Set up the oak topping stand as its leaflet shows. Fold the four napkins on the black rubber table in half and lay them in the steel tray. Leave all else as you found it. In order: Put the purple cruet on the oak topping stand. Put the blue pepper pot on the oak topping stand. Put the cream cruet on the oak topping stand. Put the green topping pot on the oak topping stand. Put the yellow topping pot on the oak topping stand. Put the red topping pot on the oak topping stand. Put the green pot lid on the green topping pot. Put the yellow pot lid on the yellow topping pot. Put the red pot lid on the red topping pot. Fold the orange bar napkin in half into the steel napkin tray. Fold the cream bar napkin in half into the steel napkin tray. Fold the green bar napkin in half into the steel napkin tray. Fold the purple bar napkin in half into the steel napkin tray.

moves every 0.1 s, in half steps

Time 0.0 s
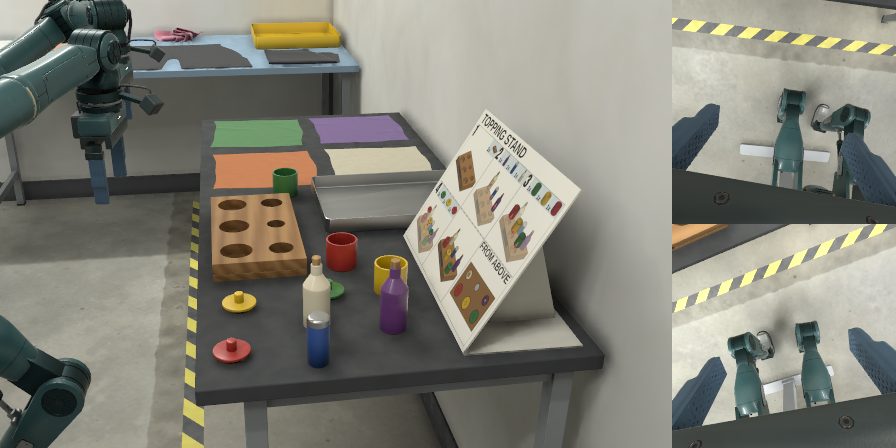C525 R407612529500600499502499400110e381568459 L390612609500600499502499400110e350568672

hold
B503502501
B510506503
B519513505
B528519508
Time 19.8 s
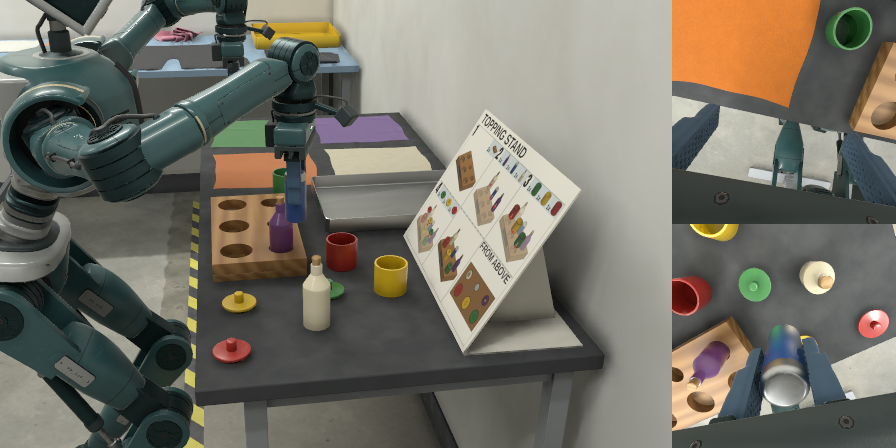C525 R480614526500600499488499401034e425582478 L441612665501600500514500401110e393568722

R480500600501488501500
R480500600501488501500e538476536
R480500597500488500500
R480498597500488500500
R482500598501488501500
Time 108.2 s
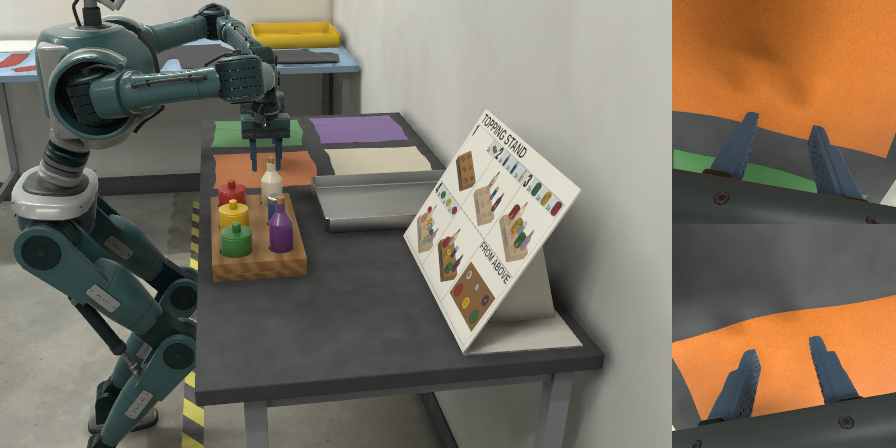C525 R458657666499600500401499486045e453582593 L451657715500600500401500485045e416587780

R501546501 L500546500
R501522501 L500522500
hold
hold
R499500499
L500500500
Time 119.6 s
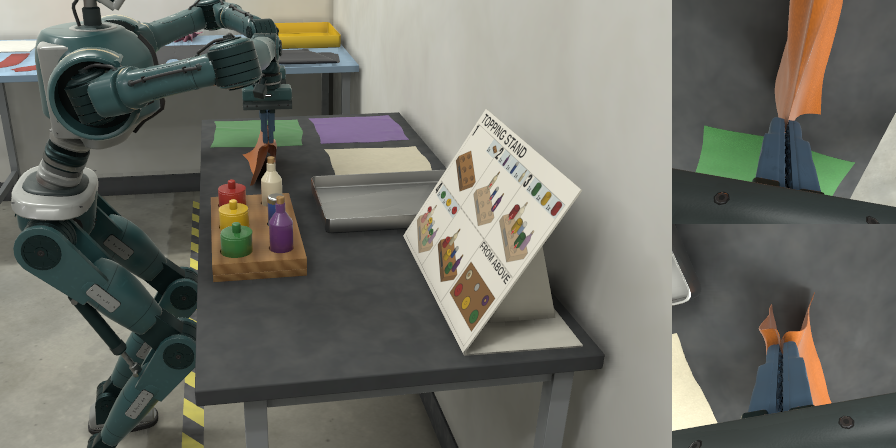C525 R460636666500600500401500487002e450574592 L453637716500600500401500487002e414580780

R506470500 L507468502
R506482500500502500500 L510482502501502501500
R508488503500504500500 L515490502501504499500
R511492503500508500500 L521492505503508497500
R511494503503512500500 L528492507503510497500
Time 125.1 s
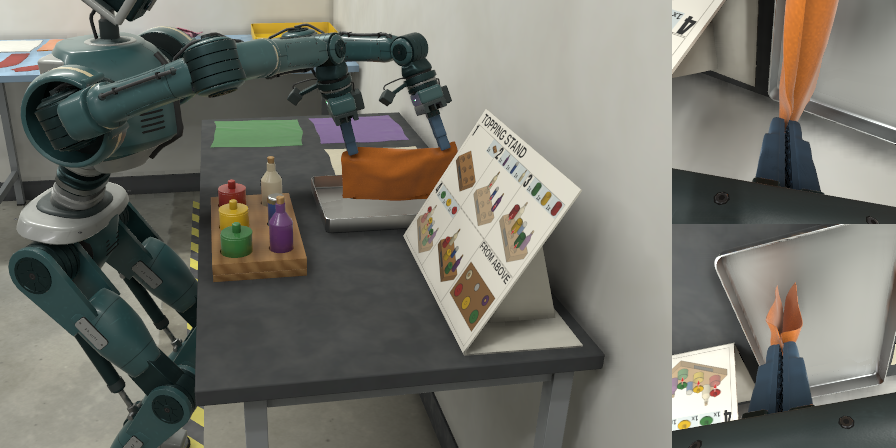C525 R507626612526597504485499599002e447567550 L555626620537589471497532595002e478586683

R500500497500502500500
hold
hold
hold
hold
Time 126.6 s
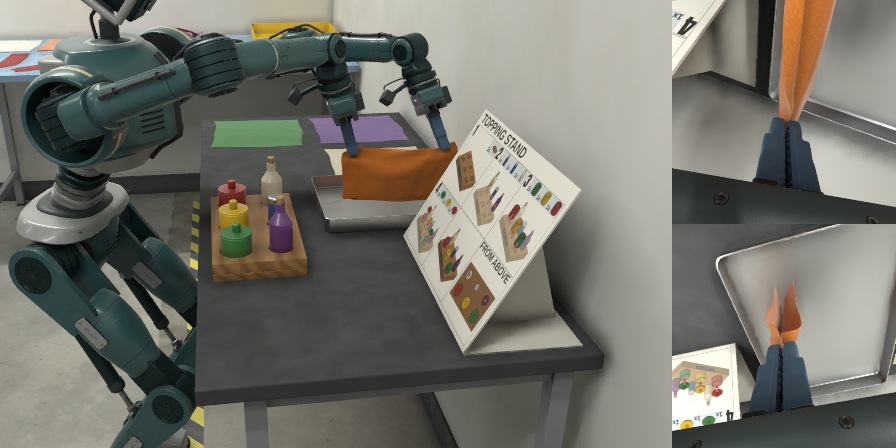C525 R507626612526597504486499599002e447567550 L555627619536589471497532595002e478586683

hold
hold
hold
R500506503 L500506503
R500514506 L501512504
R500522511 L501522510
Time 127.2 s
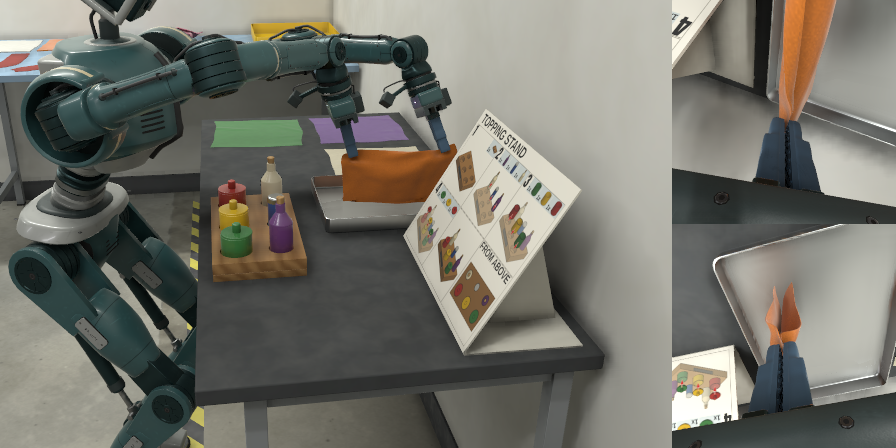C525 R507627612526597504486499599002e448568550 L555628620536589471497532595002e478587684

R501528516 L501528513499502499500
R499532517500502500500 L501530516
R499534517 L499532514
R496532520497500500500 L498530518
R496530522 L498528521
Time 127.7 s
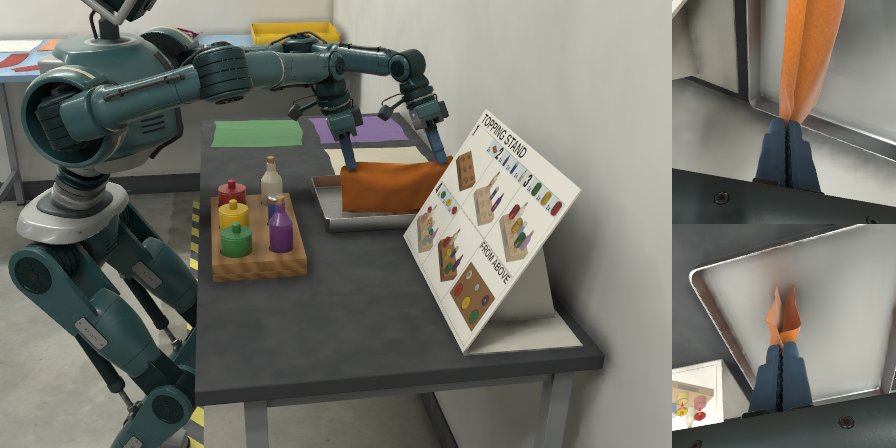C525 R507636618526597503486501599002e450571554 L555636624537588470498533595002e479591689

R497530527497500500500 L497528527
R496530528497500500500 L497530530
R494530529496500498500 L496530531
R496530531 L494530532
R496528531497502500500 L496528531
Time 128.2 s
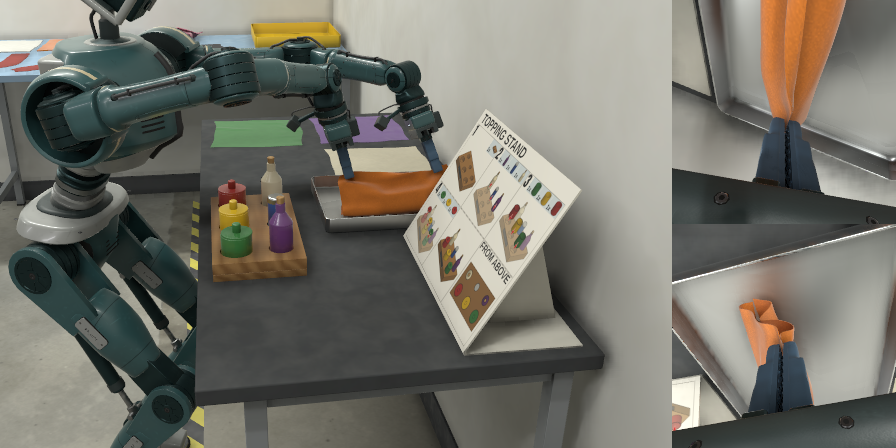C525 R506644626526596500487503599002e452575562 L554644632537588470498533595002e478595698

R494526529496502501500 L497528530
R496526528494500500500 L497526530e496502525
R496526528496500498500 L497524530e495502524
R496524528496502498500 L496522528501500499500
R495524527496502498500 L496524528
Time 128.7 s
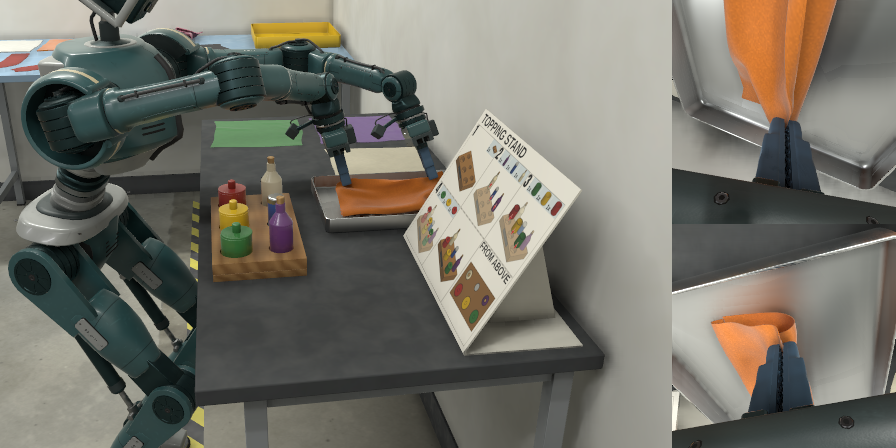C525 R504651633527596496488508599002e454579571 L553651640537588471498532595002e476597704

R496522525494502500500 L497522527
R496522525494502500500 L497522527
R496520525 L498520524
R496518522496500498500 L496520522
R498518521 L496518520
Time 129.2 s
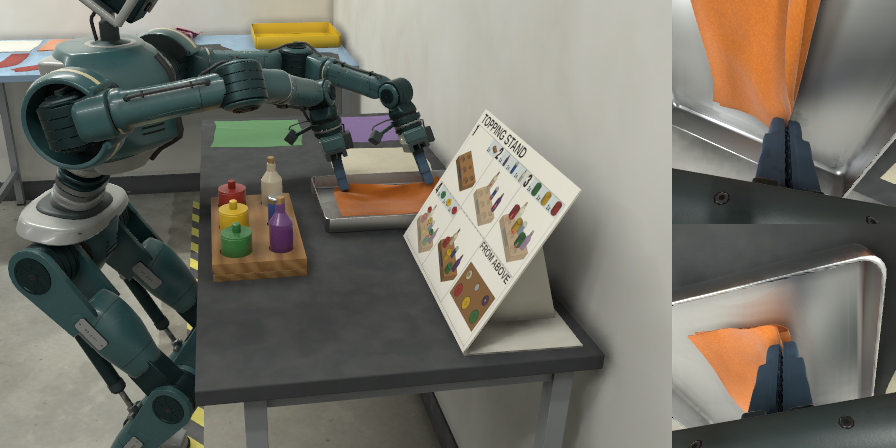C525 R503657640527596491489512599002e454582580 L552657647537588471499532595002e474600710

R498516521497500500500 L498516521
R498514515 L498514518
R497510511 L498510513
R498506507499502499500
hold
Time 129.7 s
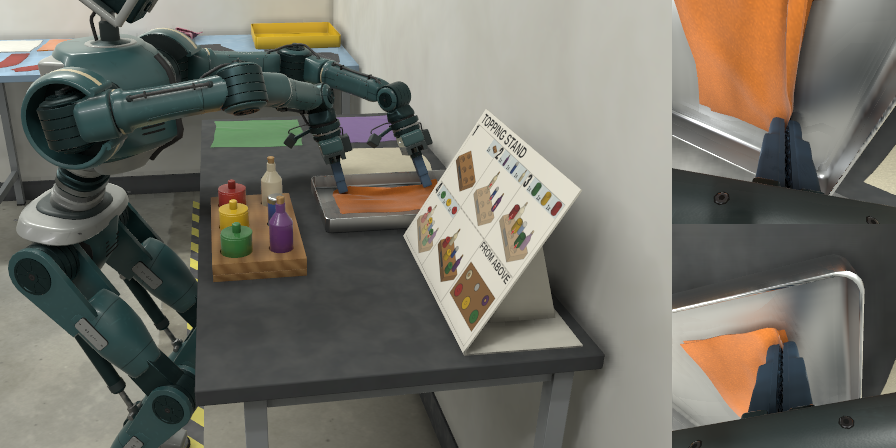C525 R503659643528596490490513599002e454585585 L551659650537588471498532595002e473601713

hold
hold
R500498500501498501528 L501500501500500500528
R500498503504498502500 L500500503
R500498506506500500500 L500498506
R498496507506498500500 L498498507
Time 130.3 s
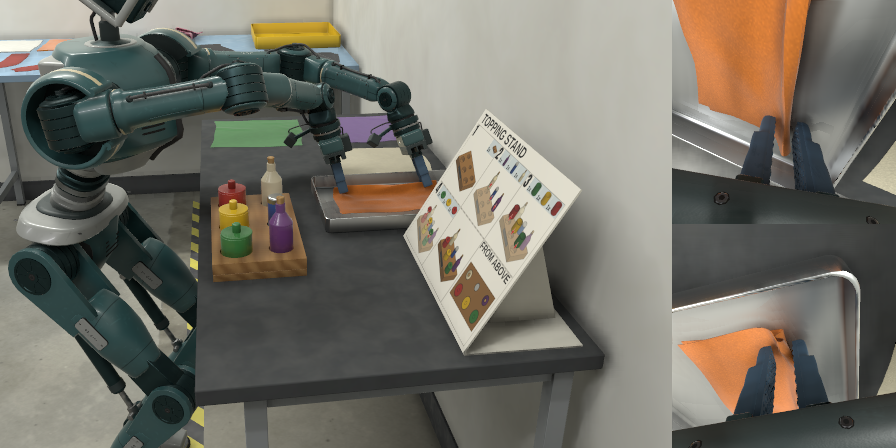C525 R503659644527596492489511599022e454585584 L551659651537588471498532595021e473601713

R498496507507498502500 L498496507
R498494507507498502500 L498494507
R500486508507498502500 L498486507
R500476508508498500500 L498478507
R498466507508498500500 L498466507
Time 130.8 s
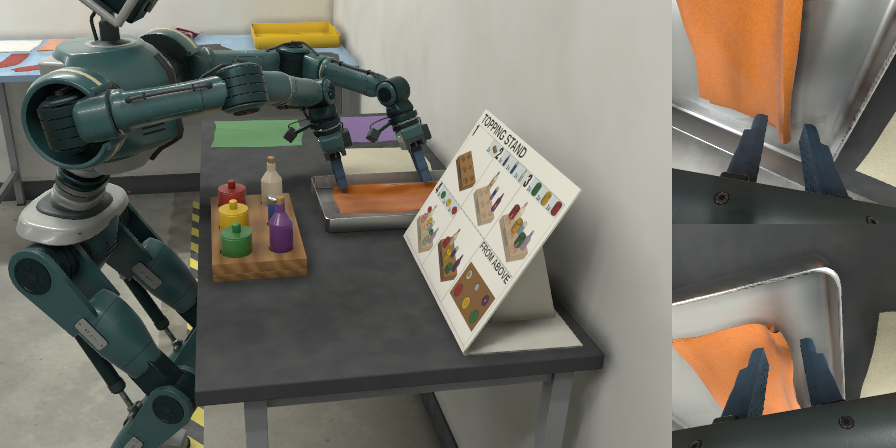C525 R503656646526596499487505599030e454584582 L551656653537588471498532595030e472600715

R498458507507498502515 L498460507500500500515
R500458506504498502500 L500458506
R500462503503498500500 L500462503
R500470497503498500500 L499470501500498503500
R500474492501496501500 L499474499500494503500
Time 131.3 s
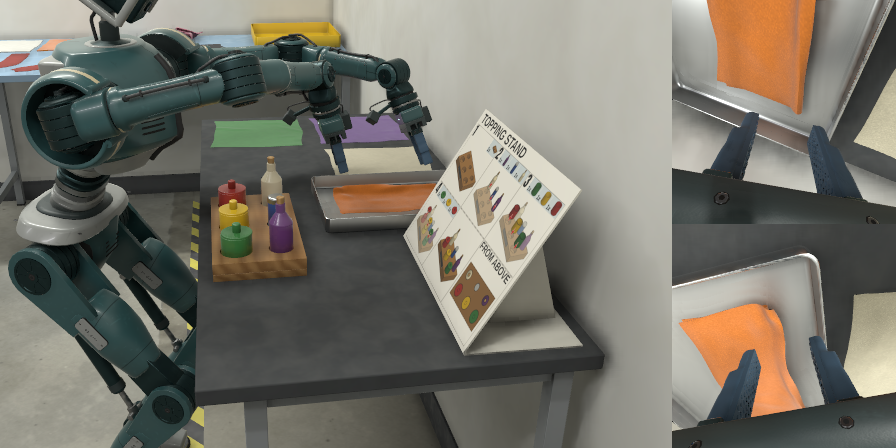C525 R502646647526597504485500599045e454579579 L551646654537588471498532595045e472596716

R499478482500492503500 L497478494503490503500e503480492
R500480473500488503500 L496480493503486503500e503478492
R499480463500484503500 L493478490504482504500
R498480456498480504500 L491480490504480507500
R499478449498476504500 L488480487505476509500
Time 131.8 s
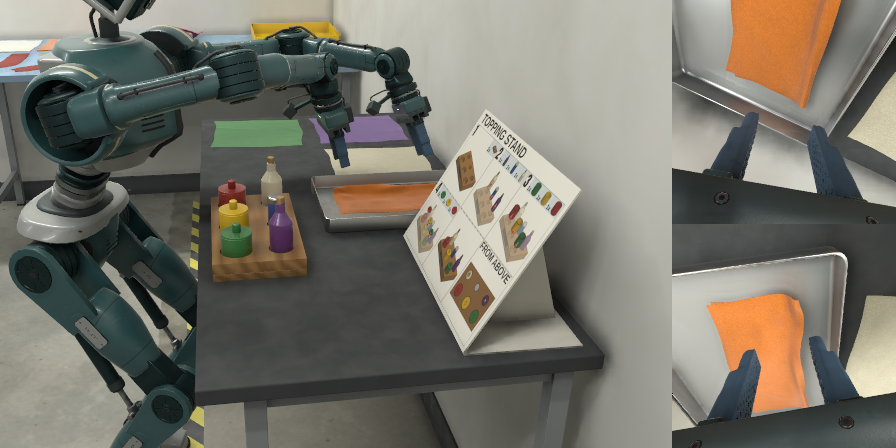C525 R502640639522597506473500596045e453576570 L549640652536591478483529594045e473591713

R501478445498474504500 L486480485505472509500
R503480438497472506500 L487480482504470510500
R504482434498470507500 L482480481502468511500
R504482431498468507500 L478482479504466513500
R507482431497468506500 L478482479504466513500
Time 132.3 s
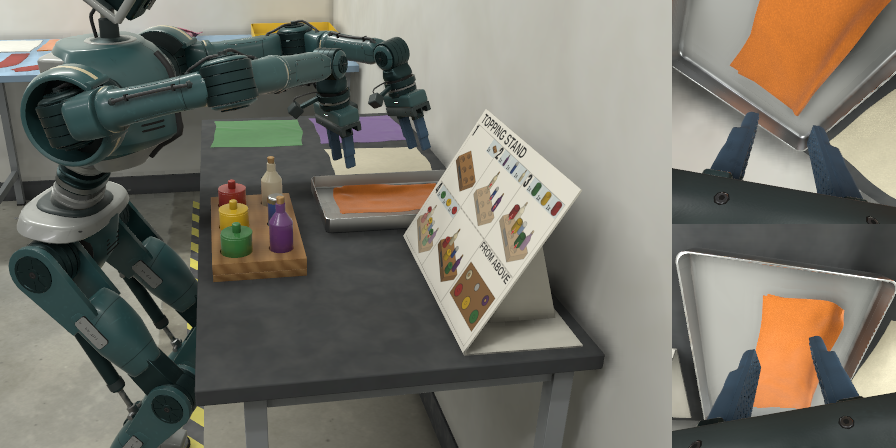C525 R503635622515598510448499586045e452575555 L545635647532594491455523586045e475587706

R509482430494466505500 L477482475502464514500
R510484428494466505500 L473482473502464514500e505478461
R513484428495466507500 L472482472502464514500
R514484430494466505500 L470484473499464514500
R516486434494466503500 L470486470499464514500
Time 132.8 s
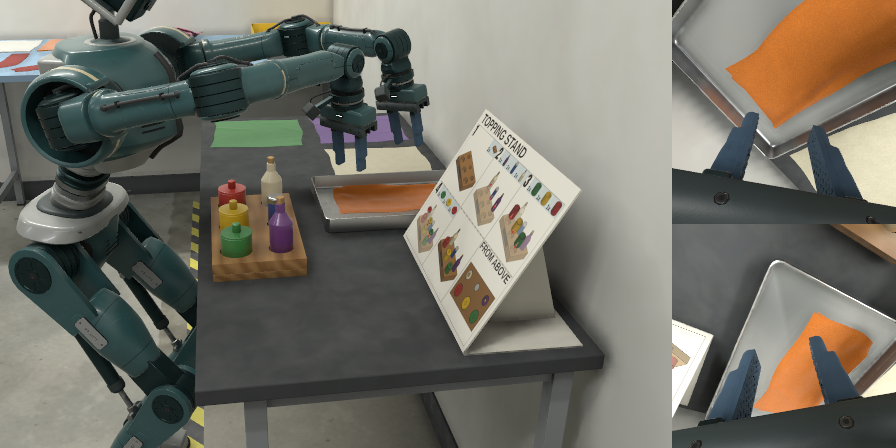C525 R506630603507599508424500565045e449576545 L538630640520598501426515566045e477582695

R515488437494466503500 L469488472499466514500
R515488437494466505500 L469488469498468513500
R515490443493468504500 L470488470497468511500
R516490450494472503500 L470490470497470511500
R516490453496474501500 L472490472497474511500
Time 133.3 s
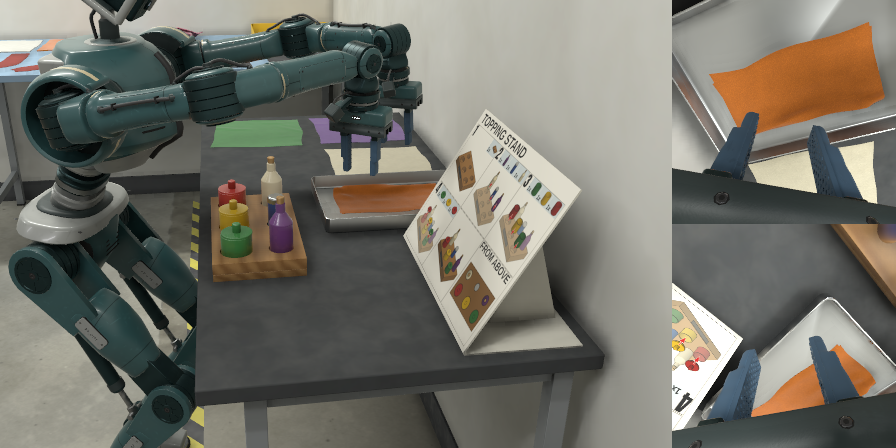C525 R510627587501600504408499540045e447577541 L530627632508600503409506540045e477581688

R515492457496476501500 L476492473495478510500
R513494464494478500500 L478494476497478508500
R511496471494482500500 L481496479497482506500
R508496476496486501500 L484496482497486506500e497494494
R506496483499490501500 L489498488498492504500
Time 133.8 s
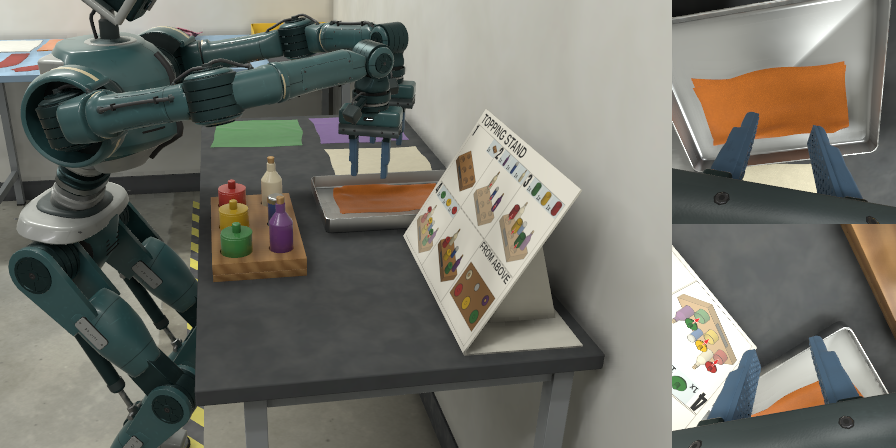C525 R513626577499600501403499522045e447577541 L524626626501600501403501522045e477580684

R505498490500494500500 L495498494499494501500
L497498497
hold
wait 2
B500501501
B499505505
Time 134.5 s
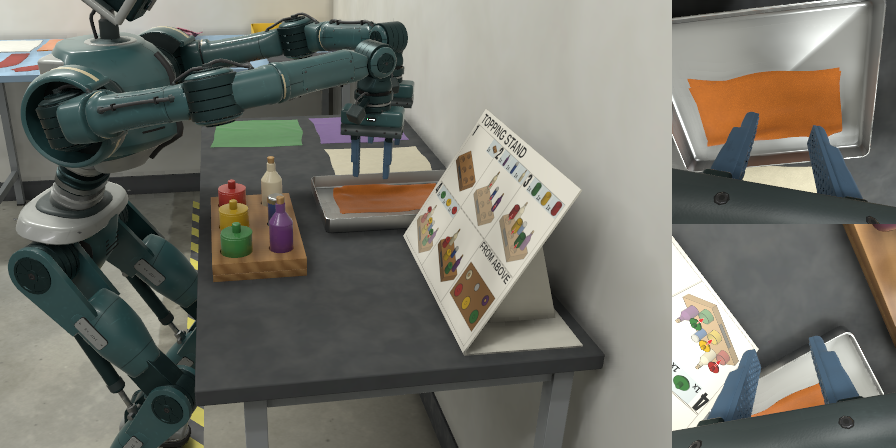C525 R514625576499600501402499520045e448577541 L523625626500600500402500520045e477580684

B498511511
B497517516
B497522521
B496525525
B495529529
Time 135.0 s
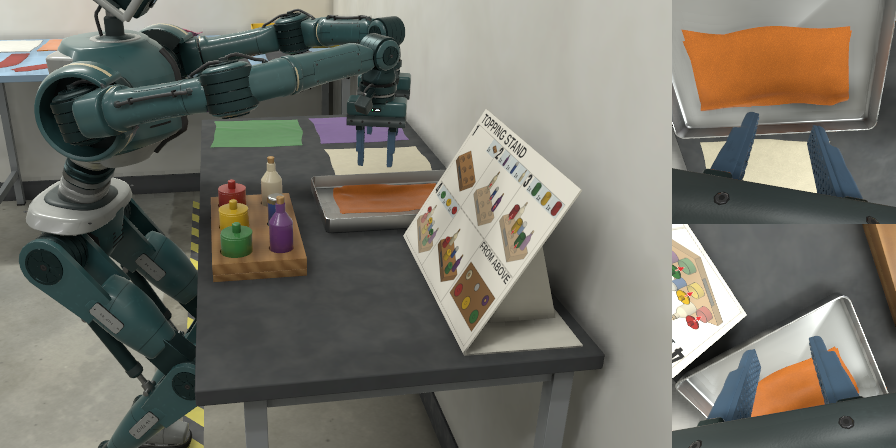C525 R517625592499600501401499514045e453577556 L524625641500600500401500514045e474580700

B494532532
B494535534
B493536536
B493537536
B493536536
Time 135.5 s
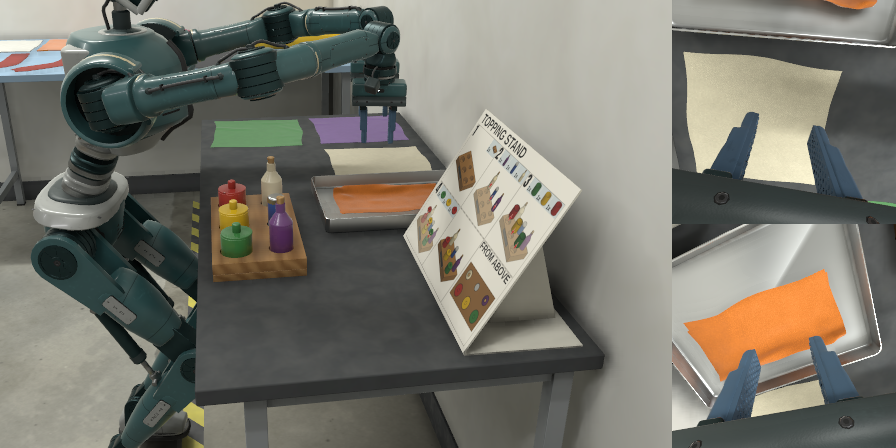C525 R520625628499600500400499502045e462577585 L521625678500600500400500502045e464580731

B494535534
B495532533
B495529530
B495526526
B496522521
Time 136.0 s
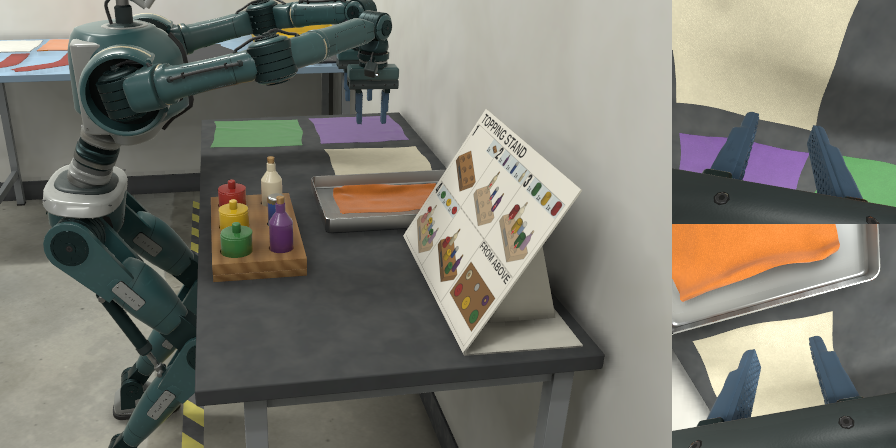C525 R519625666499600500401499489045e467577612 L513625716500600500401500489045e451580757

B497517516
B499511511
B499505506
hold
hold
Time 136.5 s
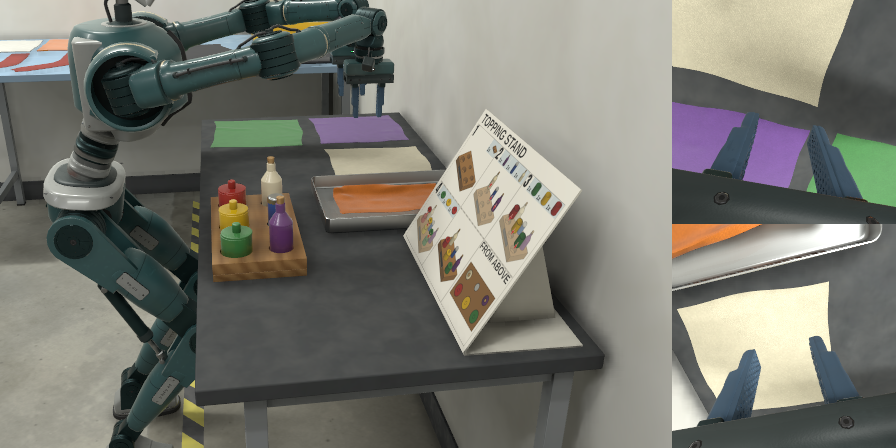C525 R518625676499600500401499485045e467577621 L510625726500600500401500485045e447580765

hold
hold
hold
hold
R508518500 L510518502
R518538499500502500500 L521538502500502500500
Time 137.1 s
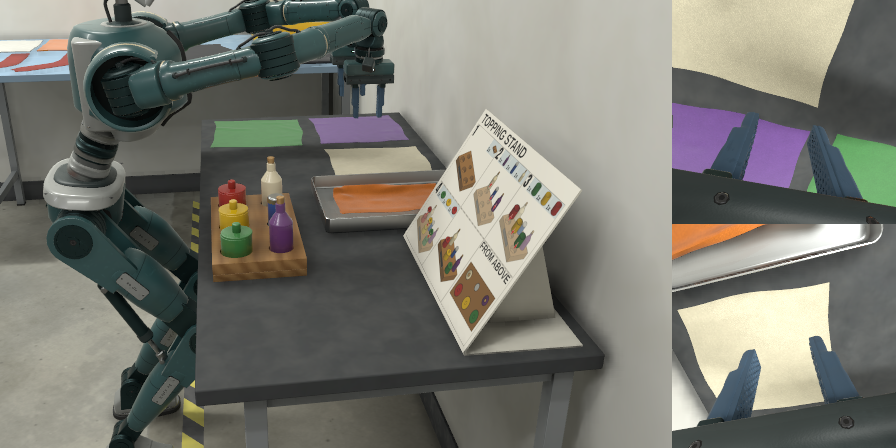C525 R518627676499600500401499485045e468578621 L511626726500600500401500485045e447581764

R530560500500504500500 L534560501
R537574499 L544574501500504500500
R537584499499504499500 L545584502500504500500
R535586500 L544586503500504500500
R528586498500504497500 L535588503
